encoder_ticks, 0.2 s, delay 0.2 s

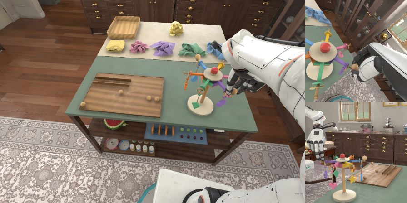R joints -3 -6 120 -56 60 63, 551 -69 1080, 0 1 -100, 59 -81 -1, 21, tips 21 46 176, 34 87 177, 9 89 177, -14 61 79, -31 59 72. Torso joints 523. Base. Camera 14 175 1587, 60 15 -79, 25 -97 0
2011,1983,3412,1416,2725,2761,21,21,46,176,34,87,177,9,89,177,-14,61,79,-31,59,72,523,0,0,2048

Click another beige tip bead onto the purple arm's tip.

2017,1985,3421,1416,2708,2772,5,25,74,166,31,73,172,8,75,171,-14,62,79,-30,59,72,523,0,0,2048
